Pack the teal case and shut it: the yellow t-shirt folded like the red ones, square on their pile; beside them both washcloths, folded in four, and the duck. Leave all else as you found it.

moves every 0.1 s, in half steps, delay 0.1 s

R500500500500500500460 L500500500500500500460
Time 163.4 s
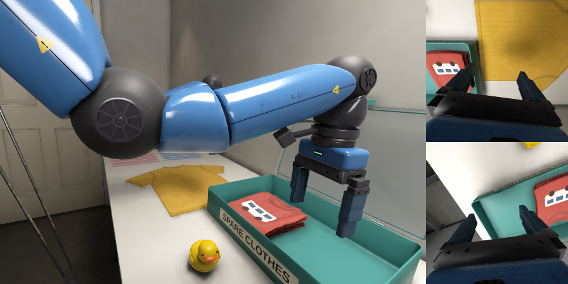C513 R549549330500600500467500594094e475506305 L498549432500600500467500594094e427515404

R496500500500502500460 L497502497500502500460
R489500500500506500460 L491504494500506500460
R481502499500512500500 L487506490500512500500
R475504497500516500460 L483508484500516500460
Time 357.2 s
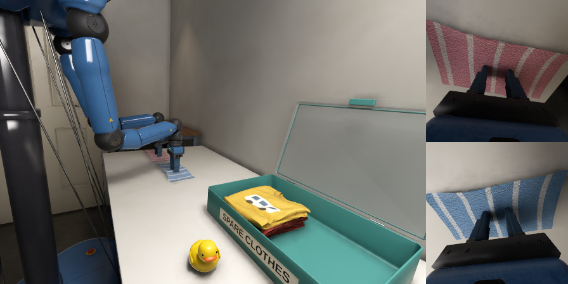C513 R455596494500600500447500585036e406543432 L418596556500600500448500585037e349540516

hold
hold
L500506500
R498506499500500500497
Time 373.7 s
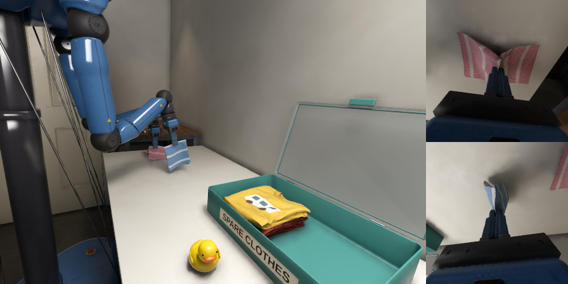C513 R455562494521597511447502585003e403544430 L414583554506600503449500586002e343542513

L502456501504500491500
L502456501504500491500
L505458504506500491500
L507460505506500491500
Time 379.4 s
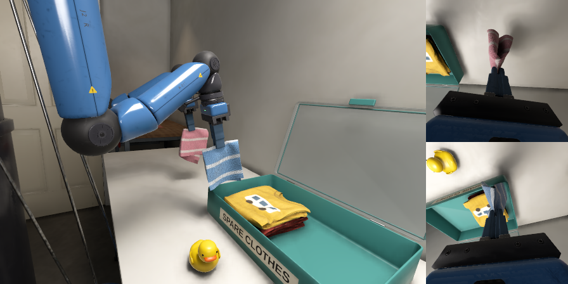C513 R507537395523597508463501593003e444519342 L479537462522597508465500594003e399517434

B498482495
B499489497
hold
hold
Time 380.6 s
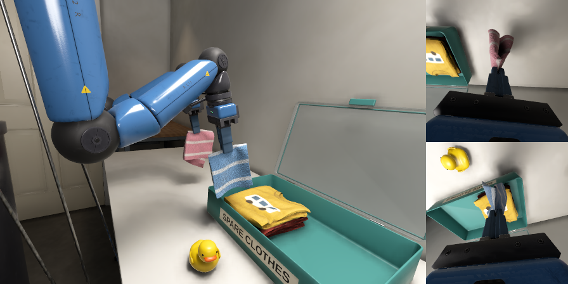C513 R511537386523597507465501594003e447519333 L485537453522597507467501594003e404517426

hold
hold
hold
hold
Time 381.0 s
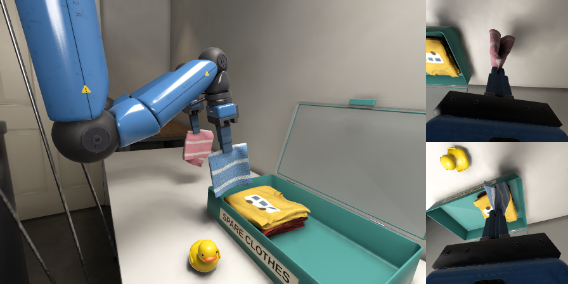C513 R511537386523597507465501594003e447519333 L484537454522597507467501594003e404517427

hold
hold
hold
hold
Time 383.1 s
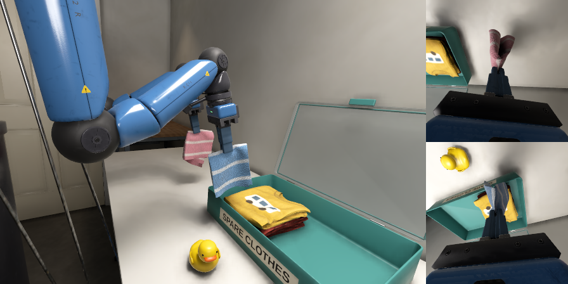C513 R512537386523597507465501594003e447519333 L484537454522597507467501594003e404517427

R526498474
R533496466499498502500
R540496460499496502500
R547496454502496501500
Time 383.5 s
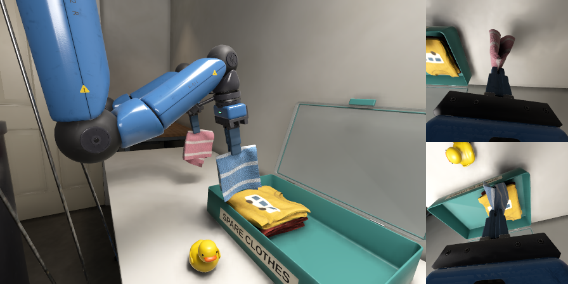C513 R517537380522597508463501593003e449518333 L484537453522597507467501594003e404517427

R551498449502496501500
R555498444499496502500
R555496444499496502500
R555496444499496502500
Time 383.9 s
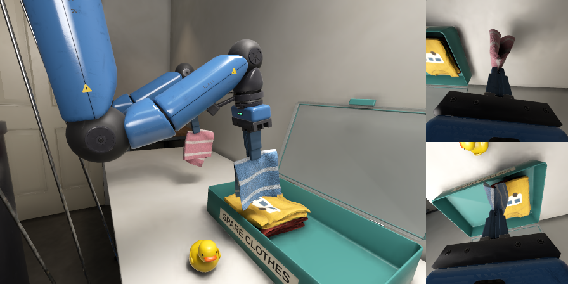C513 R529536369520597509460499592003e454518333 L484537454522597507467501594003e404517426

R555498443500496500500
R553498444500496500500
R553498444499496502500
R554498442499496502500
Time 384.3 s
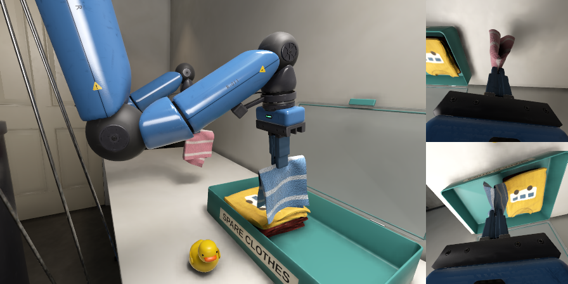C513 R541536356519598510457499590003e462517333 L484537454522597507467501594003e404517426

R554500440497498501500
R557500439497498501500
R557500439497496501500
R557502439497496501500
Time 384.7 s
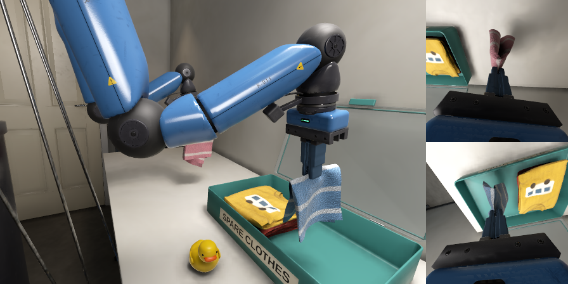C513 R553536343517598510455498589003e472514330 L484537453522597507467501594003e404517426

R557502439497498503500
R554502440497498503500
R553502439497498501500
R550504440497498501500
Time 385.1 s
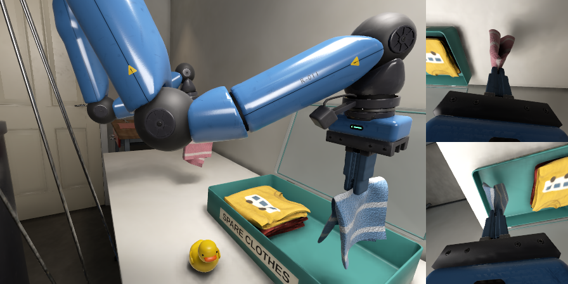C513 R565536330514599509453499588003e483509326 L484537453522597507467501594003e404517426

R547504441497496501500
R542506444497496501500
R538510444497498503500
R533526444495500507500
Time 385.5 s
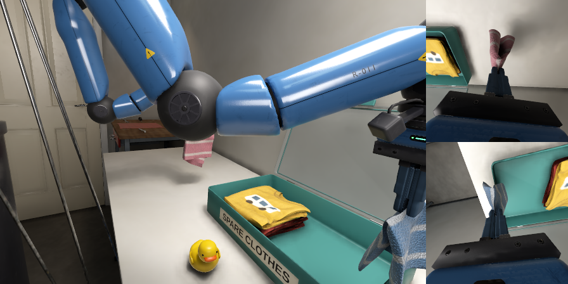C513 R576538316512599508450499587003e493503321 L484537453522597507467501594003e404517426

R530542447493500508500
R521550465493500506500
R510550487496500505500
R501546498496500505500
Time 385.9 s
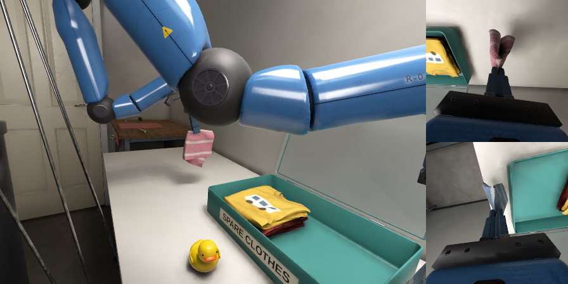C513 R582546306507600504450500587003e500497317 L485537453522597507467501594003e404517426

R497538503497500503500
R495530507499500502500
R495524507499500502500
R499512504
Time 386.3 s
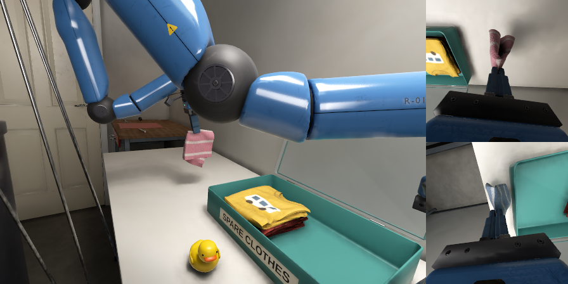C513 R582555306504600502450500587003e501496318 L484537454522597507467501594003e404517427

hold
hold
hold
hold
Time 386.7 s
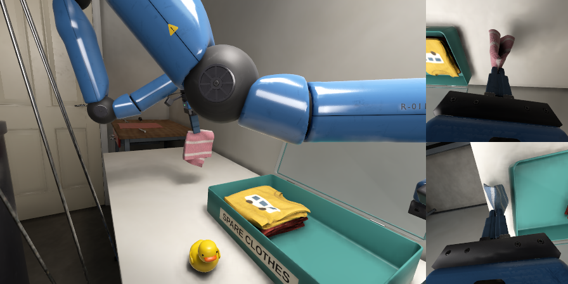C513 R582557307503600502450500587003e501496318 L485537453522597507467501594003e404517427

hold
R498498499
hold
hold
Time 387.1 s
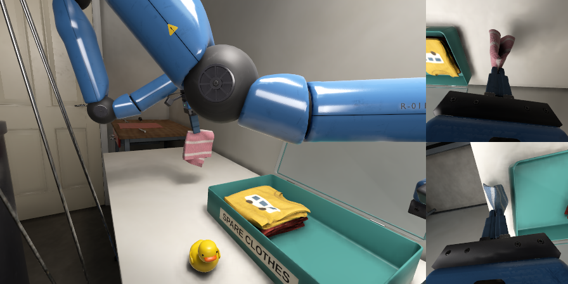C513 R582557307503600502450500587003e501496318 L484537453522597507467501594003e404517427

hold
hold
hold
hold
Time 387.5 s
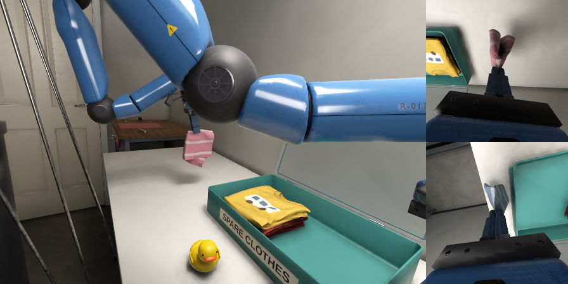C513 R582557306503600502450500587003e501496318 L484537453522597507467501594003e404517427

hold
hold
hold
hold
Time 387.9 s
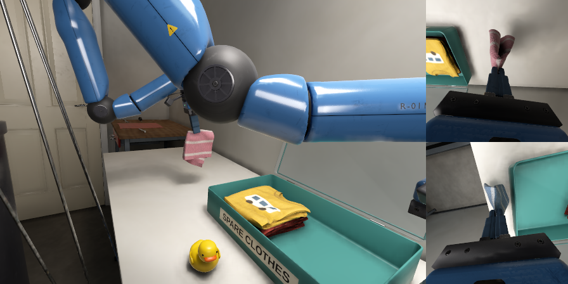C513 R582557306503600502450500587003e501496318 L484537453522597507467501594003e404517427

hold
hold
R495500507
R490500513498500499500
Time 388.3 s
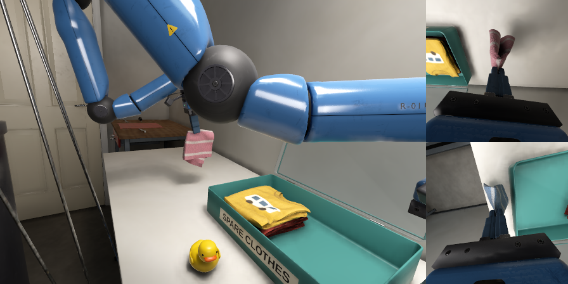C513 R582557306503600502450500587003e501496318 L484537453522597507467501594003e404517427

R487502521496500499500
R485502526496500499500
R480504533496500500500
R477506536494500500500
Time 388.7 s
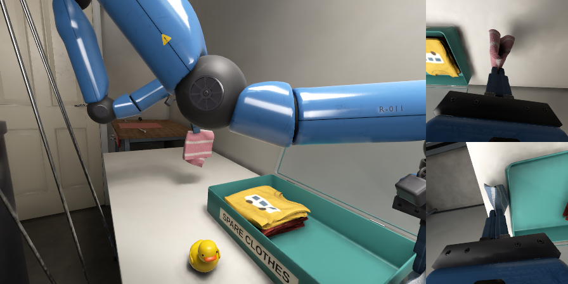C513 R579557311504600500450502587003e498499321 L484537453522597507467501594003e404517426

R479508537494500498500
R479510535494500498500
R479512537493500497500
R477512536491500496500
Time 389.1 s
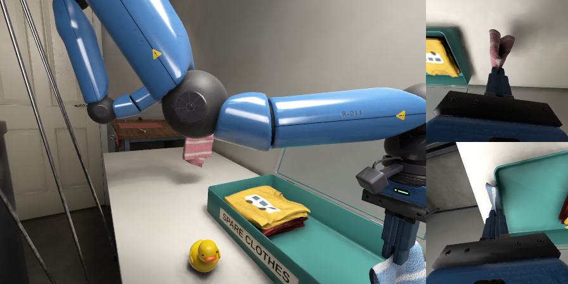C513 R575559319505600495450507586003e492504325 L484537454522597507467501594003e404517426

R477516536491500496500
R479520535491500496500
R483522532491500496500
R485526526491500496500
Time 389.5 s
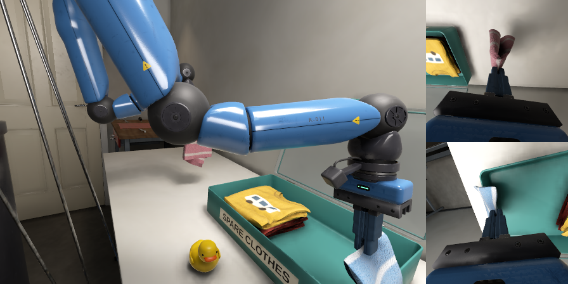C513 R570563327508599488450515586003e486508330 L484537453522597507467501594003e404517426

R487530523493500497500
R487534523493500497500
R489532517493500495500
R490530513495500496500
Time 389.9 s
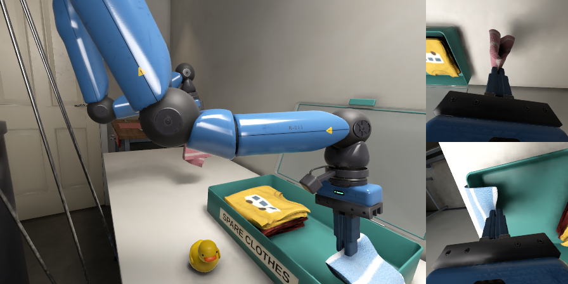C513 R567569332510598481451521585003e482510333 L484537453522597507467501594003e404517426

R494524509497500497500
R498516506496500499500
R499508502
hold
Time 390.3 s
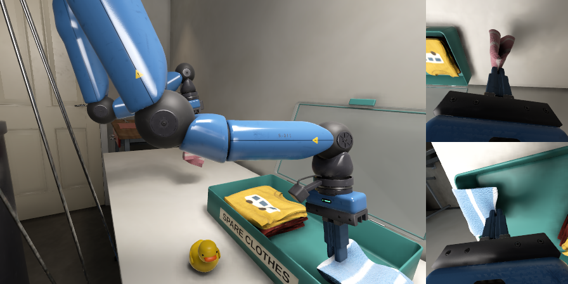C513 R566575334513597478452525584003e480510334 L484537454522597507467501594003e404517427

hold
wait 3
R497502503
R494504509
R493506512498500499500
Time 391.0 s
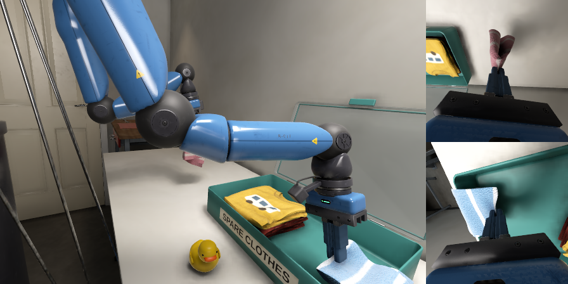C513 R566575335513597478452526584003e480510334 L484537453522597507467501594003e404517427

R491506516
R489510517499500497500
R489512517499500497500
R490514520498500499500
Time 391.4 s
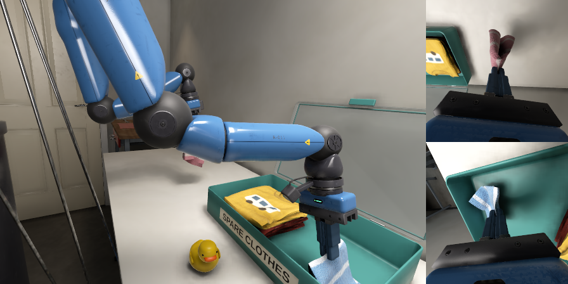C513 R564577338513596477452527583003e478511335 L484537454522597507467501594003e404517427

R491516518496500499500
R491516516
R490516515
R491518516498500499500
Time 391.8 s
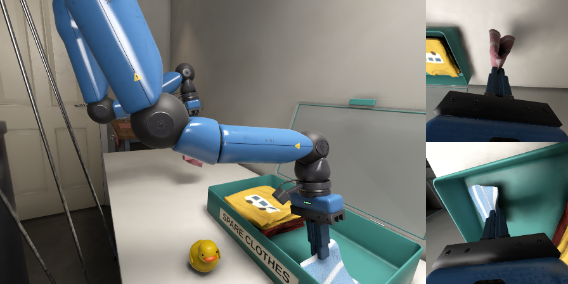C513 R562580342514596475452529583003e477511337 L484537453522597507467501594003e404517427

R492522514
R495522513499500497500
R494522510
R495522507
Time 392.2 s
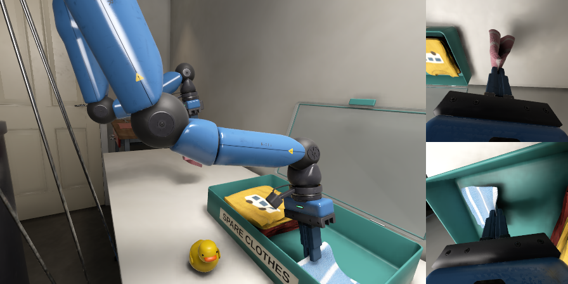C513 R560585345515595474453530583003e476511338 L484537453522597507467501594003e404517427

R499522504504500501500
R499520502
R500520500504500501500
R500516500
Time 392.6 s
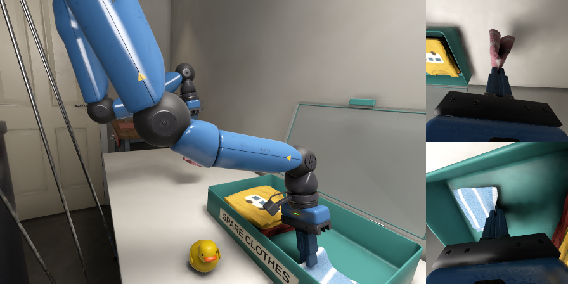C513 R560590346515596475452529583003e477511338 L484537454522597507467501594003e404517427

R500510500
hold
hold
R496502499
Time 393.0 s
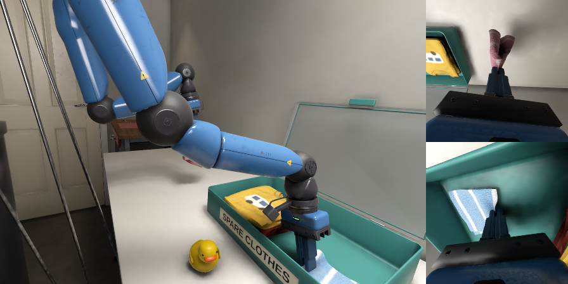C513 R560593346515596476452528583003e478511339 L484537454522597507467501594003e404517427

R493502497501502503500
R489502496
R490502494500502500500
R490502494500504500500
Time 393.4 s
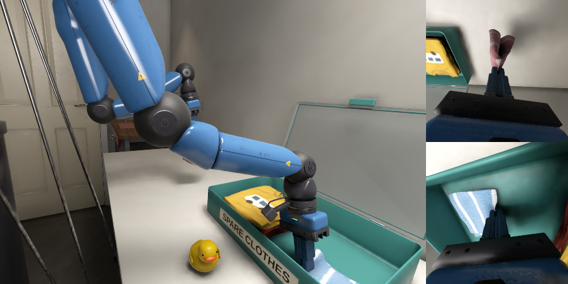C513 R558593346513596476453527584003e477511338 L484537454522597507467501594003e404517427

R491502496
R494502498
hold
hold
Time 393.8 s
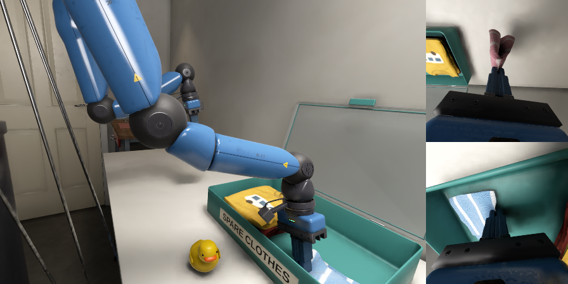C513 R556593345513596476454527585003e476512338 L484537454522597507467501594003e404517427

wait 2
R500498500500500500519
hold
R500496500
R499492502
R499488504
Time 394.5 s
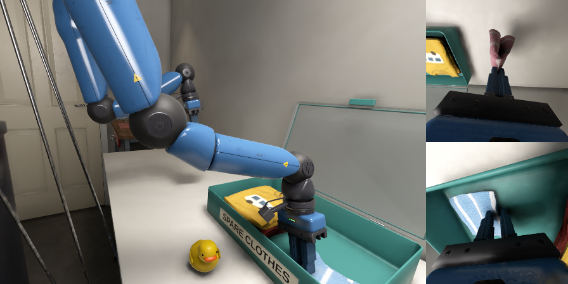C513 R557593345513596476454527585022e476512338 L484537453522597507467501594003e404517427

R496484505
R495478507
R494472509
R492462510
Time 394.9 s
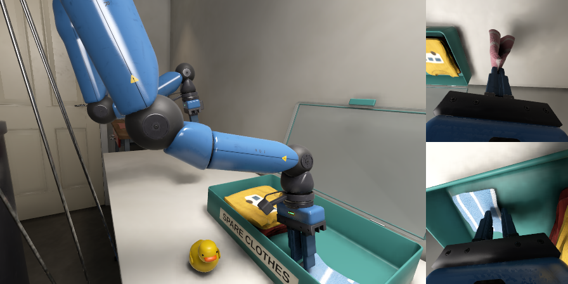C513 R556589346513596476454527585022e474512337 L484537453522597507467501594003e404517426

R494452510
R494444510502502501500
R493438512506502502500
R493434512509500504500
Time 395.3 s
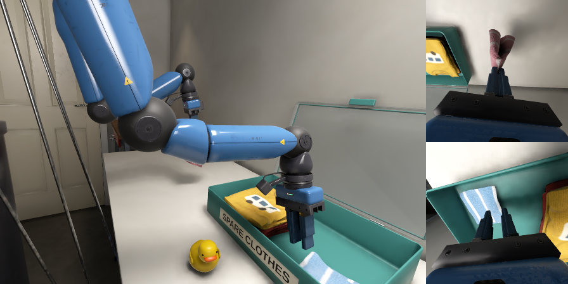C513 R554577349513597477455526585022e471513337 L484537454522597507467501594003e404517427

R492434514512500507500
R488438519512500507500
R489446522510500506500
R492468514507500505500
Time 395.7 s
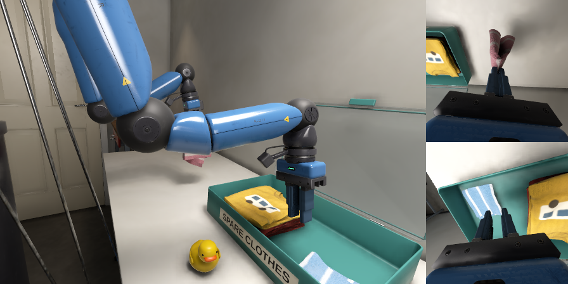C513 R552563352509599486454516587022e471514337 L484537453522597507467501594003e404517427

hold
hold
hold
hold
R496498499500498500500 L497500492
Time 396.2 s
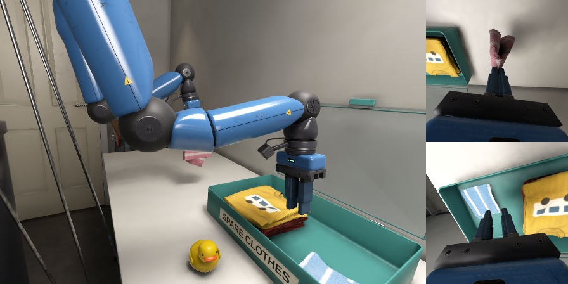C513 R552561353507599488454514587022e472513337 L484537453522597507467501594003e404517427

R492496499500496500500 L493500484499498502500
R487494501502494501500 L490500477
R483494500503490499500 L489500470499496502500
R481492499503488499500 L485502462499496504500
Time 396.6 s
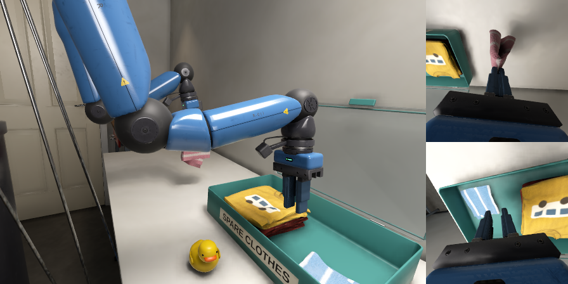C513 R550560354508599489450513586022e470514337 L483538450521597507465501594003e403517426

R478492500502488501500 L483504457498496506500
R476492501504486501500 L483506452500494506500
R471492501504484500500 L483508450500494506500
R470490501504480500500 L484510448499494504500
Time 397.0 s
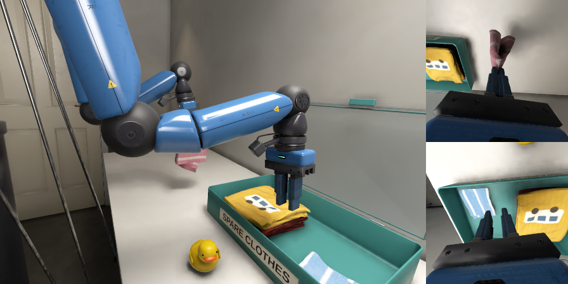C513 R544558354509599492442511580022e465515335 L479539440517598508461500592003e400518423

R467488502504478501500 L484510448499494504500
R467488502504478500500 L485512451498494506500
R466490504504478500500 L487514452498494506500
R466492504506478500500 L488520450496492505500
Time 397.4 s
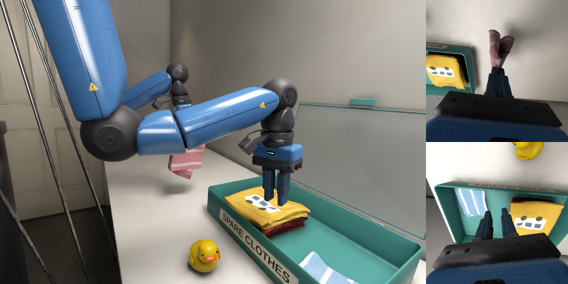C513 R537556354510599497429509570022e459517333 L476541429513599507457499590003e397518421

R468494504506476500500 L489526448496492505500
R470496505504476501500 L490532451496494505500
R472496506504478501500 L491534458496494505500
R474498507504476500500 L494536478493494501500
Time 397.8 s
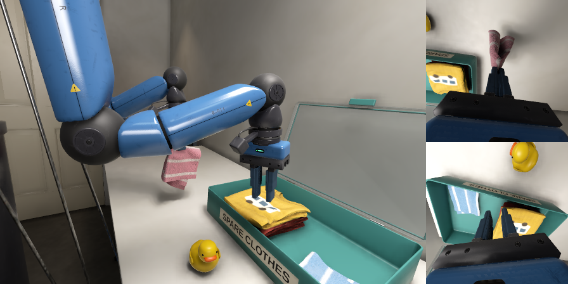C513 R530555355509600502418506556022e452518331 L474548418509599506452499588003e395519420

R475498507502476501500 L493534501491496501500
R475500509500476500500 L484532524490498498500
R475500509498476499500 L478530539490500498500
R475500509497478501500 L472530547490500498500
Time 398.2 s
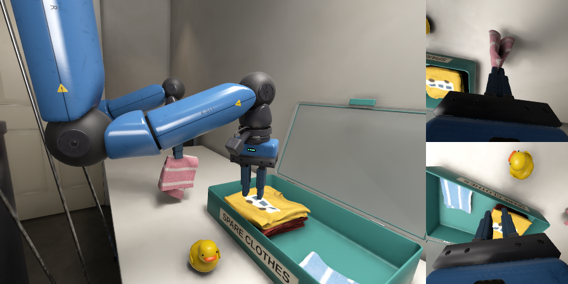C513 R525555357509599505409506540022e447519330 L471555419508600499450505586003e390519421

R475500509497478501500 L471532546490500498500
R477502508498476499500 L474534543491500496500
R477502508498476499500 L478534539491500496500
R479502509498476499500 L479534537491500496500
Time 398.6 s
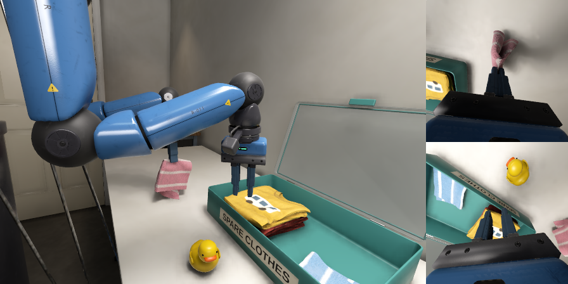C513 R520555359508600505403507523022e444519328 L465563429511599491450513586003e382519420

R479502509498476499500 L479534537491502496500
R479504509497476501500 L479534537491502496500
R478504511497476501500 L479536537491500496500
R480504511498476499500 L479536535491500496500
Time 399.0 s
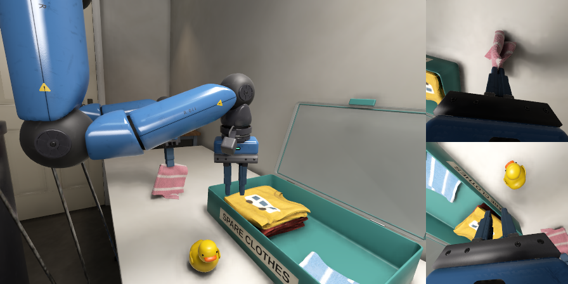C513 R515556361507600504400507505022e441519327 L461570437513598483452521585003e379518418

R480506511498476499500 L479536535491500496500
R483506510498478499500 L479538535491500496500
R485506509498480499500 L479538535493500497500
R487506510497480501500 L480538533493500497500
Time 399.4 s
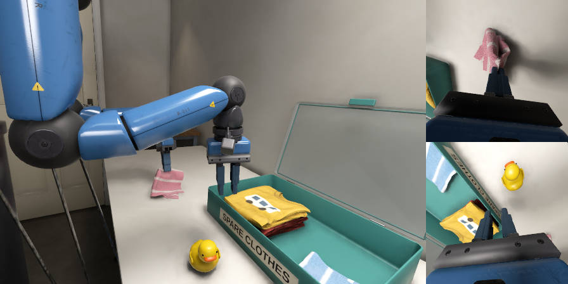C513 R511557363507600504401508487022e438519326 L456579445516596475452529583003e380518416

R487508510497482501500 L480538533494500498500
R490506509500484500500 L484536530494500498500
R491506507500486500500 L484532528494500498500
R493506508498488499500 L486528524496500499500
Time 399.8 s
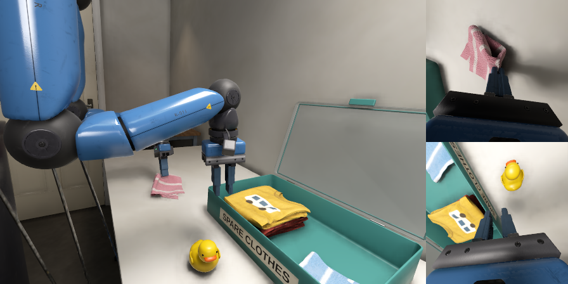C513 R508558365506600504404507474022e437519325 L452587452518594470453535581003e382519416

R495504507498490499500 L488524519496500499500
R496502505500492500500 L490518513
R497502503 L494512509498500499500
R497502501500498500500 L498506506
